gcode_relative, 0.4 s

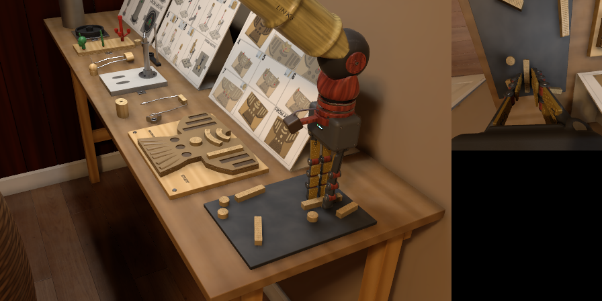R 655 -331 32, 0 1 -100, 44 90 1, 23. Camera -22 -696 579, 63 58 -52, 67 -74 0

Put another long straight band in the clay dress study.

G91 G1 X0.4 Y0.3 Z-0.4 A0.0 B0.0 C0.0 S0.4
